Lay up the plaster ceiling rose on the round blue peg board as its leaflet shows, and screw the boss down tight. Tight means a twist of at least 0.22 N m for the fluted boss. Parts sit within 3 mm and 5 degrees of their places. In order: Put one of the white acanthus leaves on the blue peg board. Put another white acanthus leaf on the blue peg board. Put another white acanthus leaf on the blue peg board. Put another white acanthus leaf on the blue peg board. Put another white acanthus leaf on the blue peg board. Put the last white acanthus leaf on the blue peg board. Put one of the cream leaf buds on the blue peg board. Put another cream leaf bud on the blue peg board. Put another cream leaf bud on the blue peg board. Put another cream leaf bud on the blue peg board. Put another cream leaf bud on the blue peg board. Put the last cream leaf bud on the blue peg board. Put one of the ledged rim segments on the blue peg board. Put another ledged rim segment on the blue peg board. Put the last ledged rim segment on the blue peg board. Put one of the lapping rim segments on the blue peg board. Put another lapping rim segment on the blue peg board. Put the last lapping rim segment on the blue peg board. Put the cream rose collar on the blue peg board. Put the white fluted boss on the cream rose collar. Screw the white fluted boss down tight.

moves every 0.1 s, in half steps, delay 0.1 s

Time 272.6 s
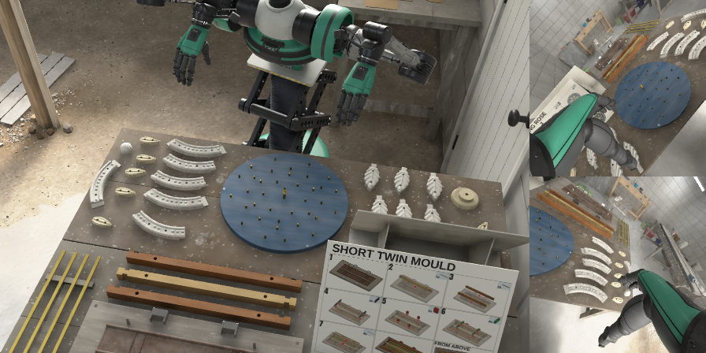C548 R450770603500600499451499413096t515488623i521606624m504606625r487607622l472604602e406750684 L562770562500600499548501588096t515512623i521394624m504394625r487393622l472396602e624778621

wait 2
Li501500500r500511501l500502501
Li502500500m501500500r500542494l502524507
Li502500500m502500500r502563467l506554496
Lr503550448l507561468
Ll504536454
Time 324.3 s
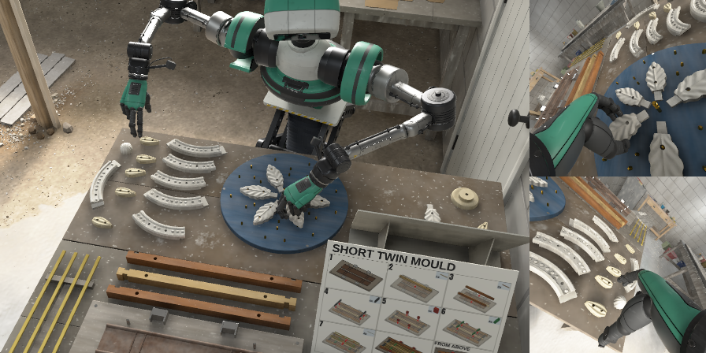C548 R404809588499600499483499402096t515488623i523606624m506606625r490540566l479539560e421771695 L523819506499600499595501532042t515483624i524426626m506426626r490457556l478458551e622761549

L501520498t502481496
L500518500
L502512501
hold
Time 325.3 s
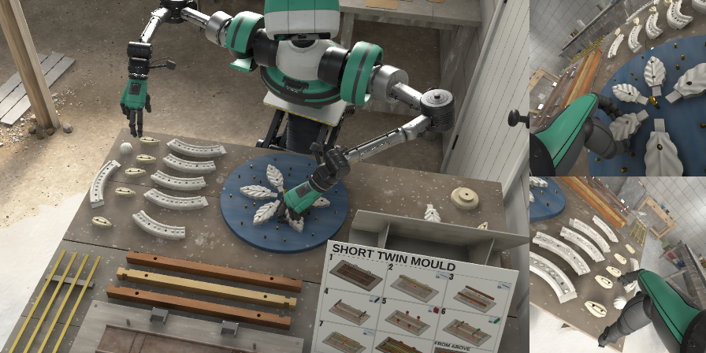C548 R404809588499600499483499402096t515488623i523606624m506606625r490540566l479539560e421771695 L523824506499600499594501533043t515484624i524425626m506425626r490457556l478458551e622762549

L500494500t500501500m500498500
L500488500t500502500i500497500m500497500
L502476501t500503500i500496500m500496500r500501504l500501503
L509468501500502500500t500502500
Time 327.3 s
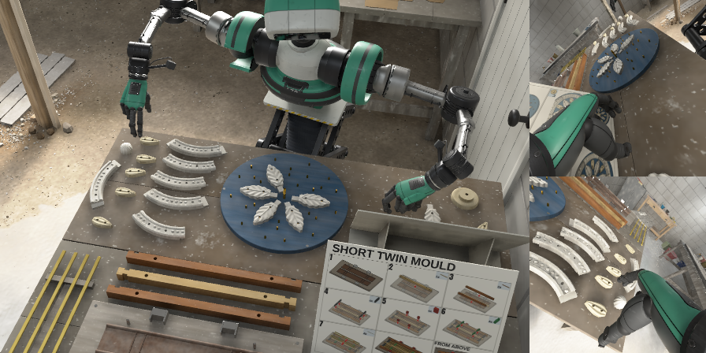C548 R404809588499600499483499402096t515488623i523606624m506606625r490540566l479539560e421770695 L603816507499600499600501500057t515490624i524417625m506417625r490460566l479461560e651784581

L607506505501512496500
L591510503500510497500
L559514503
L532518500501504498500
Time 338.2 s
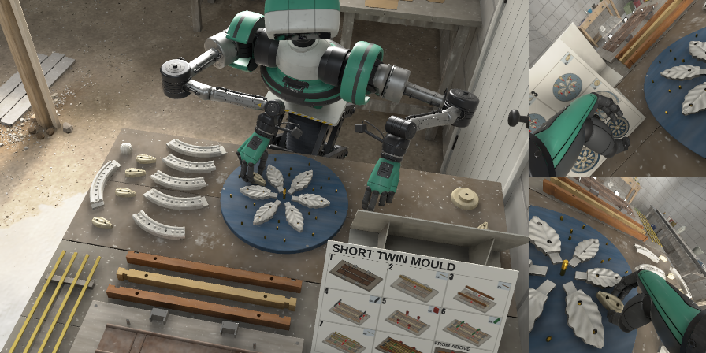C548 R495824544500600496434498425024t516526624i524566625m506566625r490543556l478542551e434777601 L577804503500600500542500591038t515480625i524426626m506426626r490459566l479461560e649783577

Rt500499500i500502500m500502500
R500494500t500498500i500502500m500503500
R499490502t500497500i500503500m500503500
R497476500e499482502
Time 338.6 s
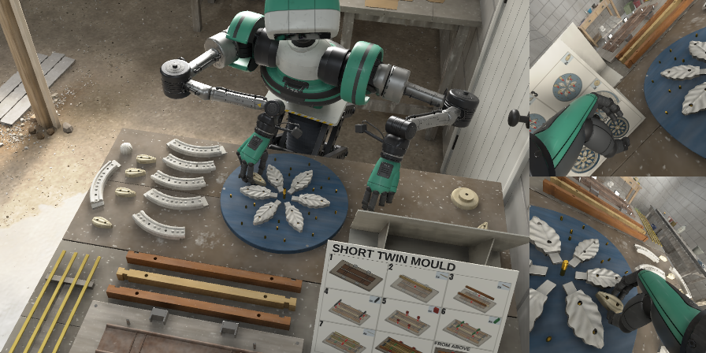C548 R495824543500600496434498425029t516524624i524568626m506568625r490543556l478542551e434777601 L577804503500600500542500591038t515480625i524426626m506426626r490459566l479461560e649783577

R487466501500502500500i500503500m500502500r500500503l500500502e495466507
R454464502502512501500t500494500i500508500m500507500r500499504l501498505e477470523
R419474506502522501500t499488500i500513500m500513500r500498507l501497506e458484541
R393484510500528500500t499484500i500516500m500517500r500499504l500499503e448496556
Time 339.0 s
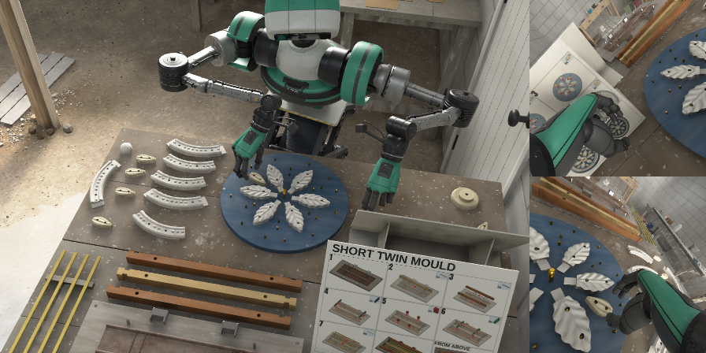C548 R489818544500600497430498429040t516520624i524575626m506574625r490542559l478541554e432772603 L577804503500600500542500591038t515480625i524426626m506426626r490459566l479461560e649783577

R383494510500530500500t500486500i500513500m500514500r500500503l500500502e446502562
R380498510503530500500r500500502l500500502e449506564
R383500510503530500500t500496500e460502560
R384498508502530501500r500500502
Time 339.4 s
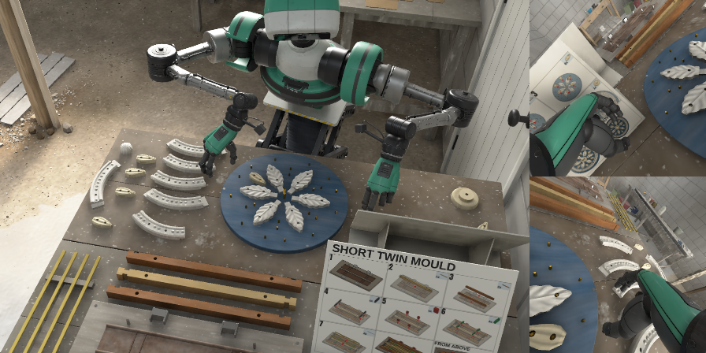C548 R463817547500600498415499447071t515504624i524590626m506590625r490541564l478540558e420772618 L577804503500600500542500591038t515480625i524426626m506426626r490459566l479461560e649783577

R381500509502530501500r500499501l500500501
R381500509502530501500r500499501
R381500509500530500500r500499501
R383500510500530500500l501499501e483498544
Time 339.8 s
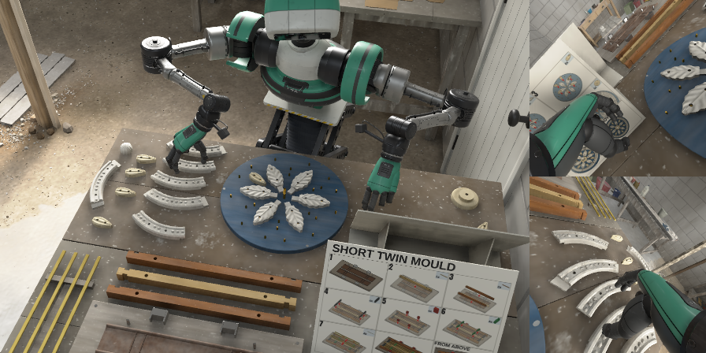C548 R442817548500600499407499463072t515503624i524590626m506590625r490540565l478540559e415773627 L577804503500600500542500591038t515480625i524426626m506426626r490459566l479461560e649783577

R383498510500530500500e485496541
R381498509500532503500e490498532
R384502508500530503500e491506526
R392504507502528501500e494502518 L500500500
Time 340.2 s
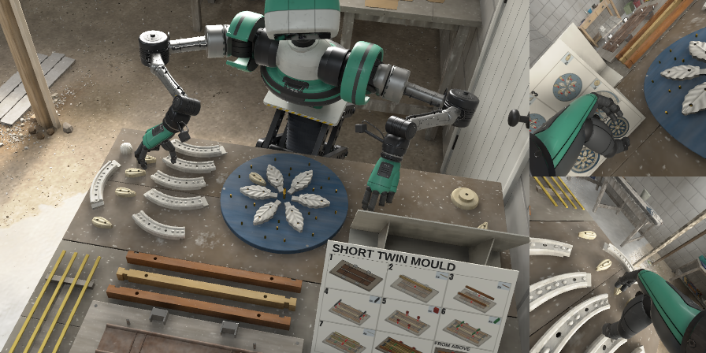C548 R415817551500600499401499486072t515503624i524590626m506590625r490540566l479539560e412773636 L577804503500600500542500591038t515480625i524426626m506426626r490459566l479461560e649783577

R407508507500524500500
R438514505500516500500
R469518502499508502500
R490514500
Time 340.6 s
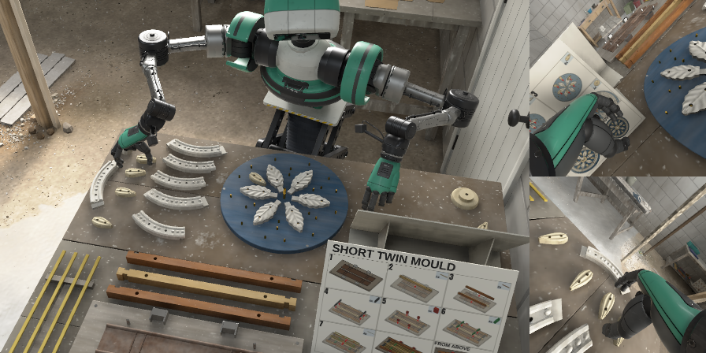C548 R401819552500600500400500498072t515503624i524590626m506590625r490540566l479539560e412774638 L577804503500600500542500591038t515480625i524426626m506426626r490459566l479461560e649783577

R497506500
hold
hold
hold
R502510501
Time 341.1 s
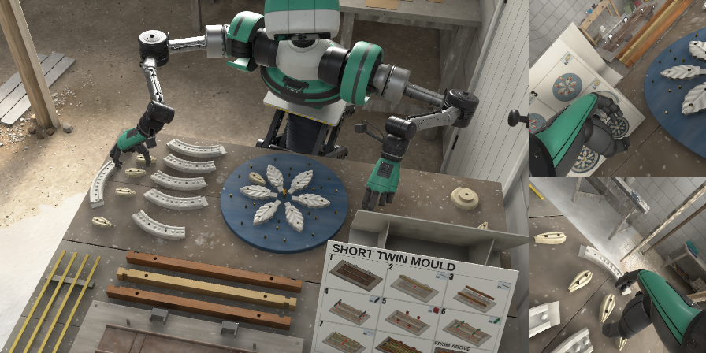C548 R400820552499600499400499498072t515503624i524590626m506590625r490540566l479539560e412775638 L577804503500600500542500591038t515480625i524426626m506426626r490459566l479461560e649783577

R502520501501502498500
R502530501
R500532500t500503500i500499500m500497500
R500528500t500505500i500496500m500495500
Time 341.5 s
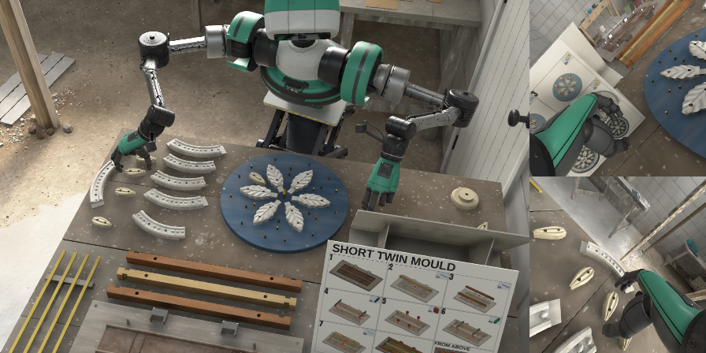C548 R401826552500600500400500499071t515503624i524590626m506590625r490540566l479539560e412777638 L577804503500600500542500591038t515480625i524426626m506426626r490459566l479461560e649783577

R500520500t500505500m500495500
Rt500505500i500496500m500495500
Rt500505500i500496500m500495500
R502500501t500505500i500496500m500495500
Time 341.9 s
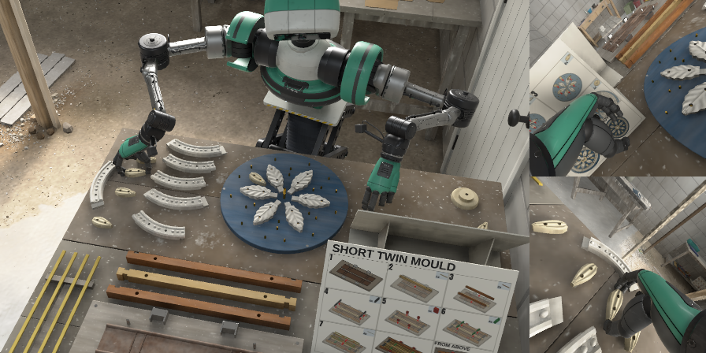C548 R401828552500600500400500499061t515509624i524586626m506584625r490540566l479539560e412778637 L577804503500600500542500591038t515480625i524426626m506426626r490459566l479461560e649783577

Rt500499500i500496500m500501500
Rt500502500i499500500m500499500
R500490500t500508500i499498500m500497500r500500499l500500499 L513500499500494500500
R500470500t501513499i499496499m500494499r500500497l500500497 L536500498500484500500
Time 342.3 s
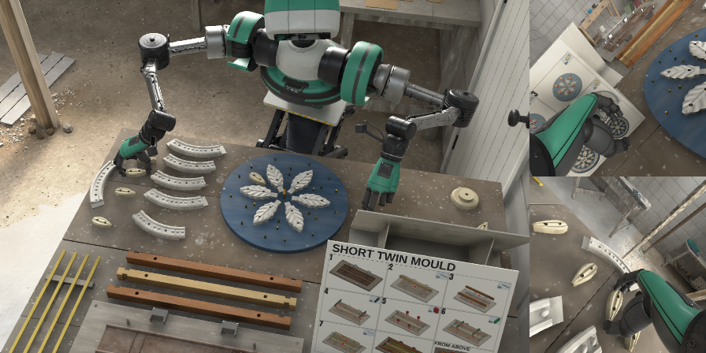C548 R401828552500600500400500499060t515509624i524584626m506583625r490540566l479539560e412778638 L577804503500600500542500591038t515480625i524426626m506426626r490459566l479461560e649783577

R512446496500494500500t501514499i500494500m500493499l501500497 L564502496500470500500
R533426492500482500500t501514499i500493500m500492499r500500497e501472498 L590502495500458500500
R560432481500470500500r500500497l501501497e503472492 L605504494500448500500
R586450473500458500500i499490499r500500497e505478486 L612504494500444500500
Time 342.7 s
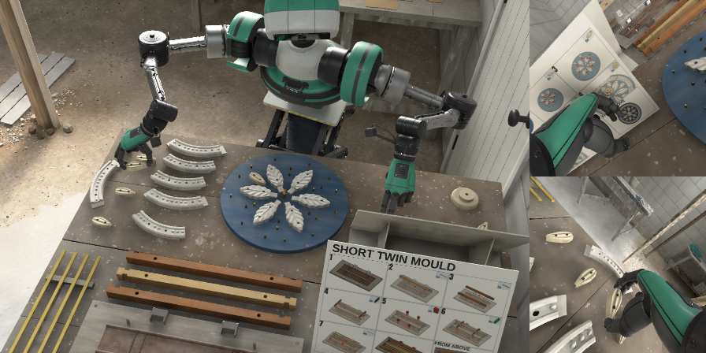C548 R405817551500600499400500492054t515513624i524585626m506579625r490540563l479539557e412775637 L591805502500600500520500598038t515480625i524426626m506426626r490459566l479461560e650789581

R602476467500448500500t501512499r500500497l500500498e507492480 L615504494501444498500
R608490466500444500500m500498500r500500497l500500498e507494480 L615504494500444497500
R609498467500444500500e508494479 L616504492500444497500
R612500467500444500500 L615506494500442497500
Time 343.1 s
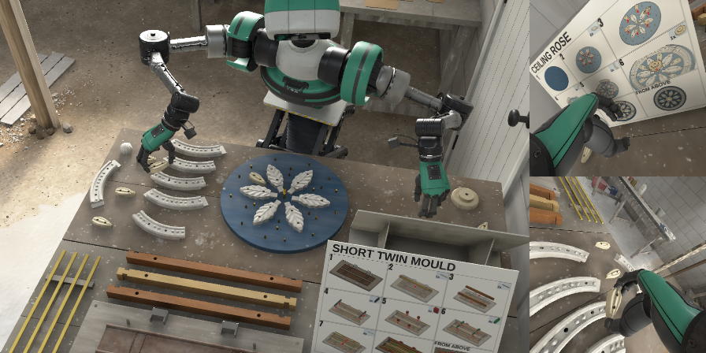C548 R428813543499600500412499453053t515513624i525584625m506578625r491540559l479540553e413771633 L616806500499600499477500597038t515480625i524426626m506426626r490459566l479461560e651797589

R612500467500444497500r499501498l500501498 L618508493501442498500
R610500466500444497500 L618512493501444498500
R608498466500444497500 L616514492500444497500e504496508
R609500467500444500500r500502499l500501499e519496460 L613520492500444497500
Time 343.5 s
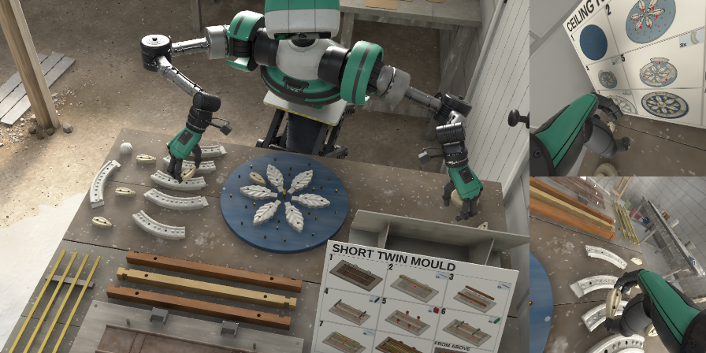C548 R447813537500600500433500426053t515513624i525584625m506578625r490541557l479541551e415772628 L637807498499600500445500584038t515480625i524426626m506426626r490460566l479461560e651798590

R609500467500444500500e524494456 L602532494500450497500
R610498466498444499500e524498456 L587542495500458497500
R610498466500444497500e529502452 L558548497500470497500
R609500464500444497500e533504450 L528542498
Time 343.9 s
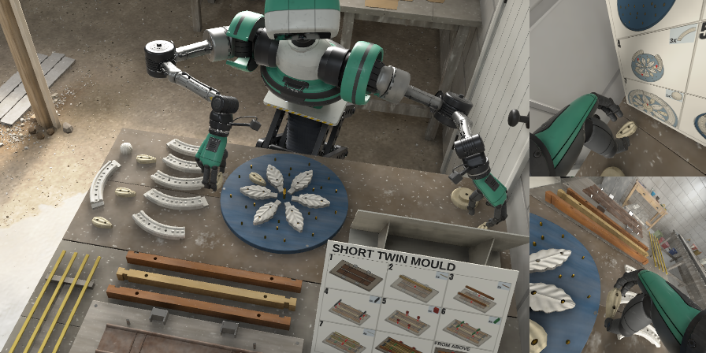C548 R469813530500600500466500406053t515513624i525584625m506578625r490542556l478541551e420771618 L656814497500600499421501562038t515480625i524426626m506426626r490459566l479461560e651797591

R609496464498444499500e539502449 L508524499
R608500466498446499500e542506449 L502514501
R608500466498446499500e547508448 L502504501500498500500
R609500464500444497500e553510447 L500500500
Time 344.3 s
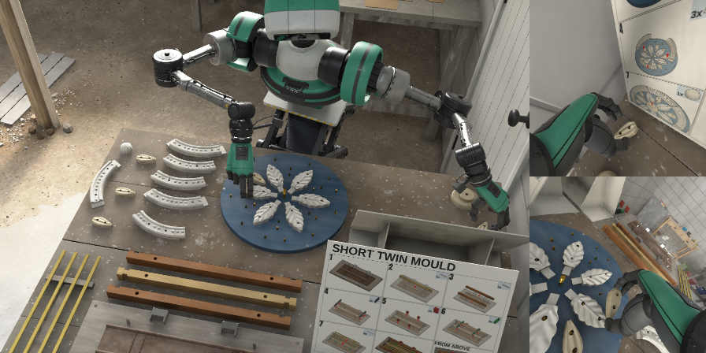C548 R494813521499600500509500400053t515513624i525584625m506578625r490542556l478541551e430772605 L658819497501600499419501559038t515480625i524426626m506426626r490459566l479461560e651799592

R609498464500444497500e560510447
R609500464498444499500e567512447
R609498464498444499500e576512448
R610502466498444499500e585516450
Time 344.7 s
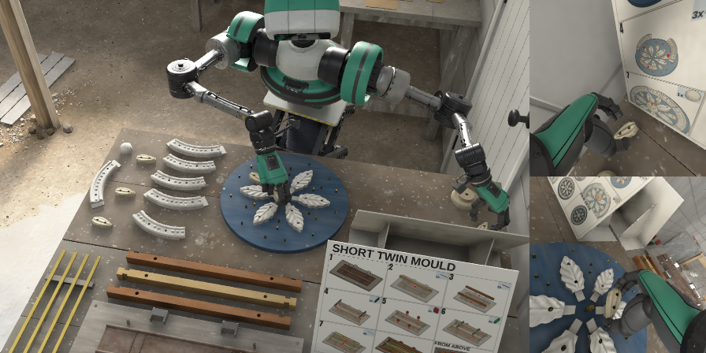C548 R516813514499600500547501412053t515513624i525584625m506578625r490542556l478541551e444774594 L658819497501600499419501558038t515480625i524426626m506426626r490459566l479461560e651798592

R603504465500448497500e588518455
R592514470498454499500e585516463
R568522477498466499500e566508476
R535524488498482499500e535502488
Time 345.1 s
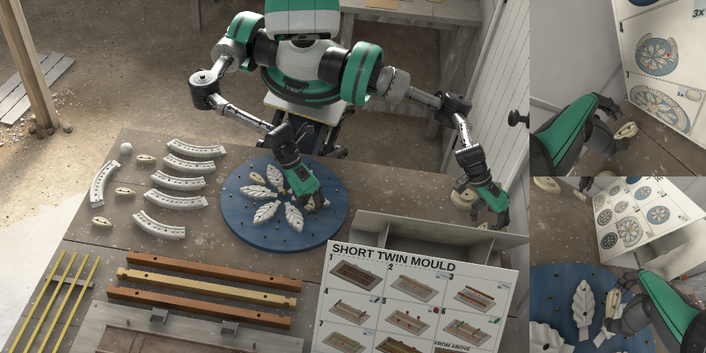C548 R534815509500600500571500430053t515513624i525584625m506578625r490542556l478541551e457776587 L658819497501600499419501558038t515480625i524426626m506426626r490459566l479461560e651798592

R509520494498494499500e510500497
R498512499t503513498i498490499m501498499r500501500
R498504499
hold
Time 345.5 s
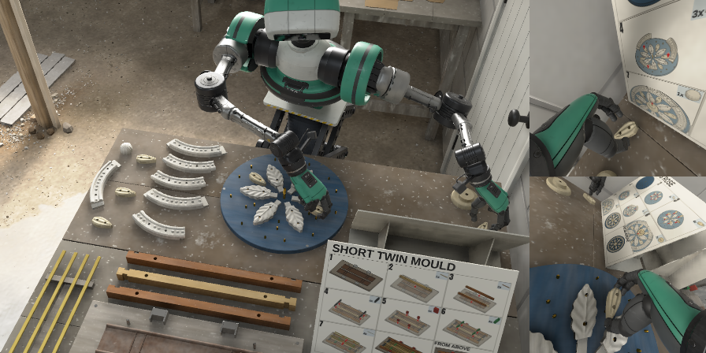C548 R536818507500600500575500434053t515513624i524584625m506578625r490543556l478541551e462776585 L658819497501600499419501558038t515480625i524426626m506426626r490459566l479461560e651798592

R500500500
Rt500512499
hold
hold
R497500500500502500500 L500510500
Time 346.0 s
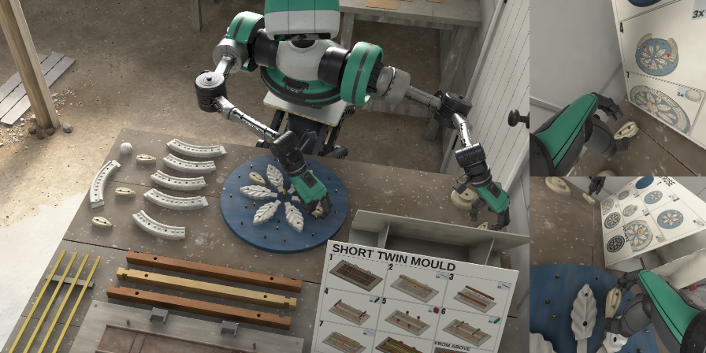C548 R536818507500600499575500433053t515513624i524584625m506578625r490543556l478541551e462776585 L658819497501600499419501558038t515480625i524426626m506426626r490459566l479461560e651798592

R497500500500504500500 L500520497500498500500
R497502500499508502500 L500530497
R497502500497508500500 L498532499t500497500i500504500m500503500
R497500500497506500500 L500528503t500495500i500506500m500505500
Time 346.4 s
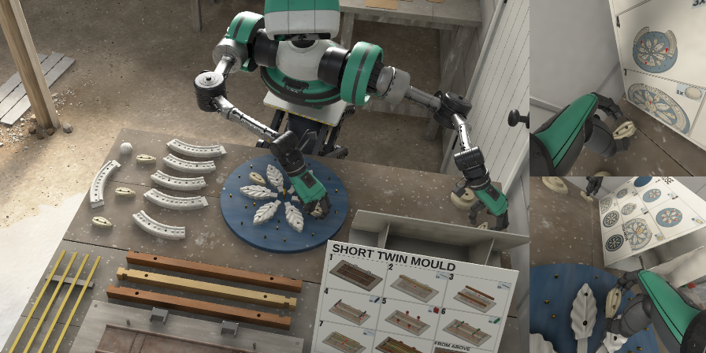C548 R536819507499600499572500431053t515513624i524584625m506578625r490543556l478541551e461776586 L658823496501600499418501558038t515480625i524427626m506426626r490459566l479461560e651799593

R497500500 L499520502t500495500i500506500m500505500
R499506502500502500500 L500510500t500495500i500506500m500506500
R499512502500502500500 Lt499495500i500506500m500506500
R500516500 Li500506500m500506500
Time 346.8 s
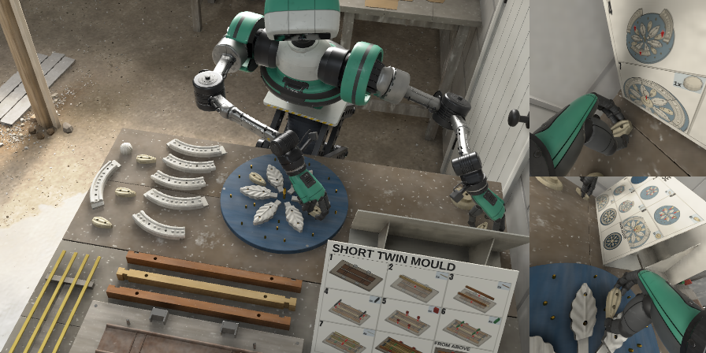C548 R535819507500600498570499429053t515513624i524584625m506578625r490543556l478541551e460776586 L658827496501600499418501558027t516475625i524433626m506432626r490459566l479461560e651800593

R500518497 Lt500497499i500502499m500502499
R500518500 Lt501491498i499504499m500503498r500500498l500500498
R500518500 Lt502486496i499505498m500505497r500500497
R499512502 Lt502486496i499506498r500500497l501500497
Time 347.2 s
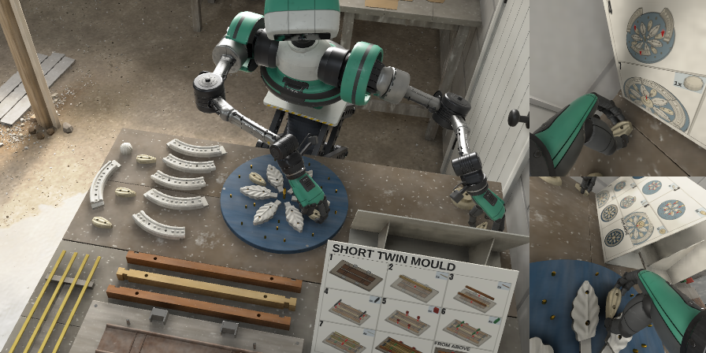C548 R535823507499600498570499429053t515513624i524584625m506578625r490543556l478541551e460778586 L658827496501600499418501558024t515475625i524436626m506434626r490459566l479461559e651800593

Lt501485497i499508498m500507498r500500497
Lt501486497r500500497l501499498
Lr500500497l500500498
Lr500500497l500500498
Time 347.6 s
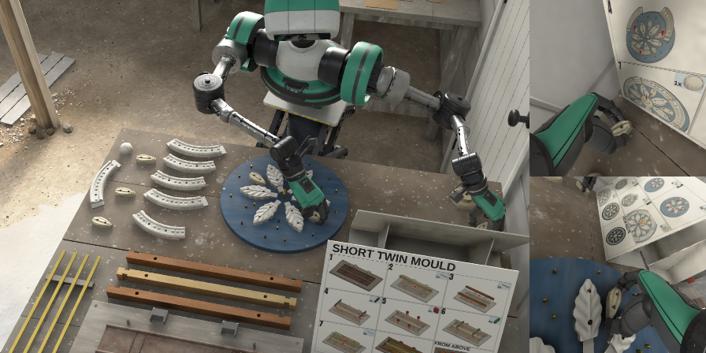C548 R535824507499600498570499429053t515513624i524584625m506578625r490543556l478541551e460779586 L658827496501600499418501558023t516473625i524436626m506434625r490460562l479460556e651800594

Rt501506500i499495500m500499500 L499488502
R500500500t500499500i500499500m500499500 L497468500500502500500r500499497l500499498
Ri500501500m500501500 L484448506500514500500
Rt500499500i500502500m500502500 L462440512499536502500
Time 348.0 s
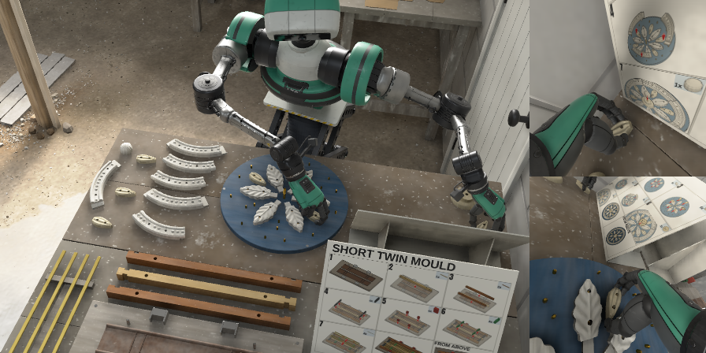C548 R535824507499600498570499429055t515512624i524585625m506578625r490543556l478541551e460779586 L658825497501600499418501558023t516474625i524436626m506435626r490459559l479460554e651800593

R499496502t500498500i500502500m500503500 L439452520499556502500r499499498l500499498e500514524
R500492503t500497500i500503500m500503500 L429472523500566500500e500518532
R499482502t500495500i500504500m500507500r500498503l500500502 L425488525500570500500e497522532
R497470500i499503500r500497504l500499503 L424496524502572501500e495524528
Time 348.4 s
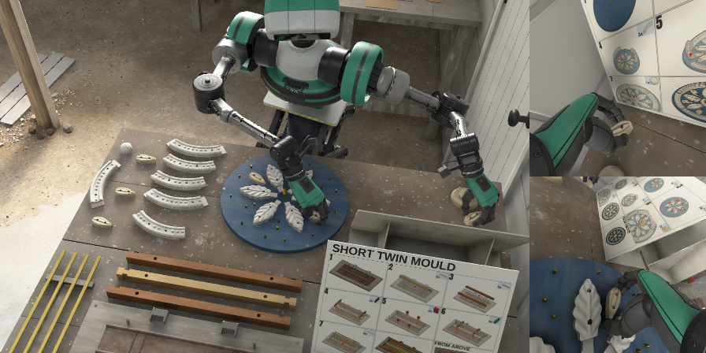C548 R535824507499600498570499429060t515509624i525587625m506581625r490543556l478541551e460778586 L648816500500600499442501581023t516474625i524436626m506435626r490458556l478458551e651802597

R473464503500506500500t500508500i499492500m500496500r500498509l501498509 L423498526500572503500e494522525
R436468511500514500500t500513500i499487500m500488500l501498507 L423500526500572503500
R401478515500520500500t500512500i500488500e418484535 L423500526500572503500
R386488519500522500500t500504500i500495500m500496500e413486543 L421498525499572502500
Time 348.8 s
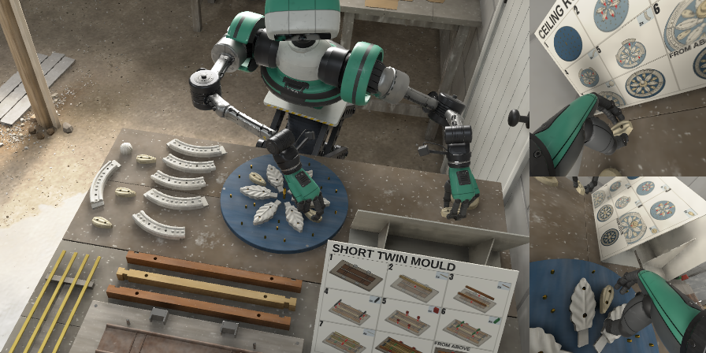C548 R530818508499600498567499426052t515514624i524582625m506580625r490540565l479539558e455776588 L633815505500600500488500599023t516474625i524436626m506435626r490458556l478458551e650806602

R381496519503522500500t500502500i500496500m500498500e415492550 L421498525499572502500
R381500519503522500500i500498500e424498552 L423500526500572503500
R381500519502522501500t500501500e429500555 L424500524502574501500
R383500520502522501500t500503500i500499500e434500558 L423500526502574501500
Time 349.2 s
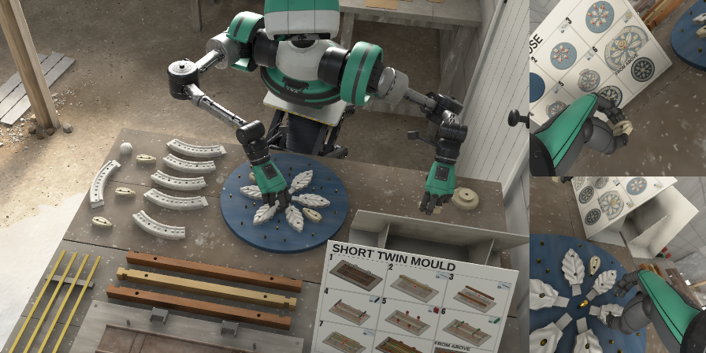C548 R506816512500600498555499416041t515519624i524575625m506574625r490540566l479539559e438774597 L617815510500600499537501593023t516474625i524436626m506435626r490458556l478458551e649808602

R382502521502522501500t501508499i500496500m500497500r500500498l500500499e439500558 L423500526502572501500
R381498519501524498500t501500500i500499500m500500501r500500501l500500501e445500559 L423500526500572503500
R381500519501524498500t500498500r500500501e451502558 L424500524500572503500
R381498519502522501500m500502500l500500501e458502559 L424498524502572501500
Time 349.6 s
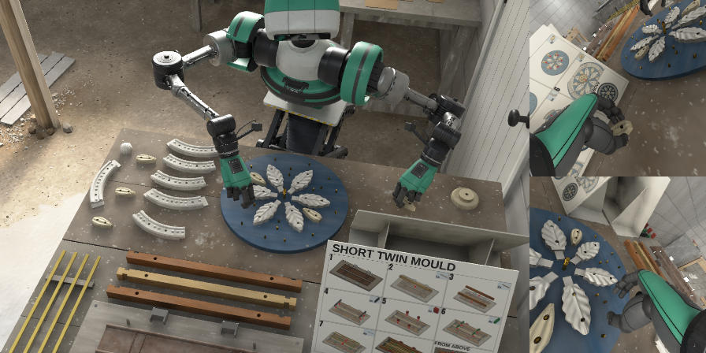C548 R479816517500600498538498408035t516523624i524573625m506573625r490540566l479539560e423774613 L600815516500600499581500558023t516474625i524436626m506435626r490458556l478458551e650804596

R383500520502522501500e463502555 L424500524502572501500
R382498517500522500500e468500556 L423500526502572501500
R382502517500524500500 L424502527502570501500
R381498519500524500500 L425498525502570501500
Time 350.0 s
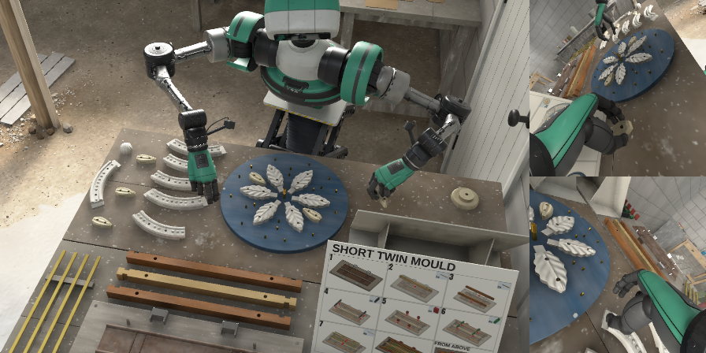C548 R456817521500600499524499403039t515520624i524574625m506574625r490540566l479539560e416775624 L584815522501600500599499512023t516474625i524436626m506435626r490458556l478458551e650795585

R383500520502524501500 L425500525502570501500
R381500519502522501500 L424500524499570502500
R381500519500522500500e486498537 L424500524499570502500
R381500519500522500500e488496534 L425500523502572501500
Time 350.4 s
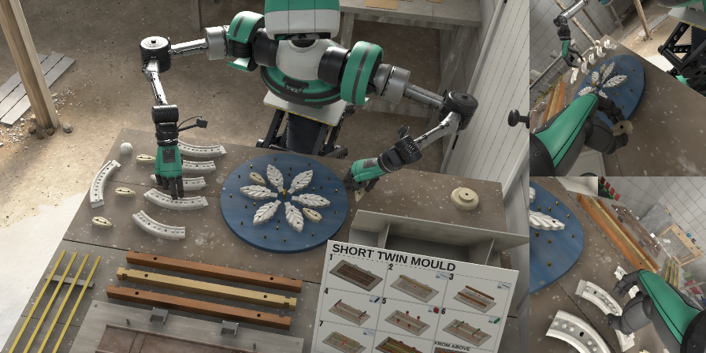C548 R435816525499600499509499400039t515520624i524574625m506574625r490540566l479539560e414776631 L571815526501600500595499469023t516474625i524436626m506435626r490458556l478458551e648782575

R381498519500524500500e491498526 L425500523502572501500
R382498517500524500500e494502523 L424502524500570500500e419408428
R385500516500522500500e496502517 L427502524499566502500
R395506516500520500500e497502510 L433502521500562500500
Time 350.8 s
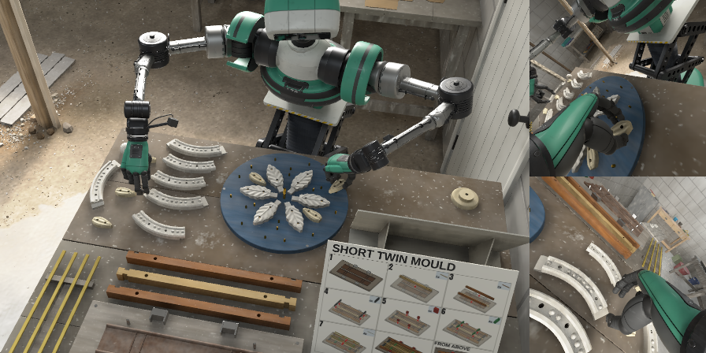C548 R411816529500600499493499400039t515520624i524574625m506574625r490540566l479539560e412775637 L556815531501600500568499427023t516474625i524436626m506435626r490458556l478458551e635759561

R422510513500516500500 L450504516500548500500
R455518508 L467512511502530501500
R482518504499504502500 L487512505500514503500
R494510501 L496508502
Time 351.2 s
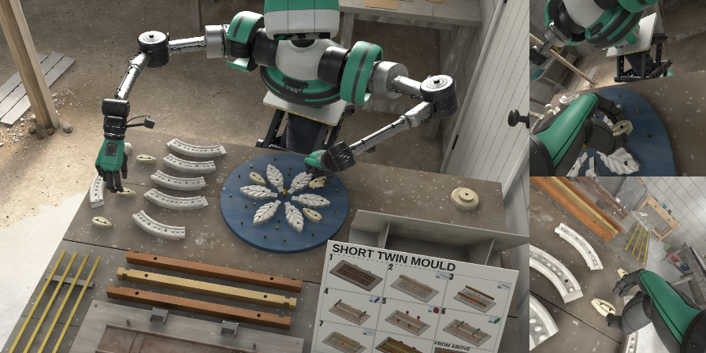C548 R394819532501600499482499402039t515520624i524574625m506574625r490540566l479539560e411776639 L545817535501600500539499408023t516474625i524436626m506435626r490458556l478458551e621752551

hold
hold
hold
hold
R503510500 L502508501
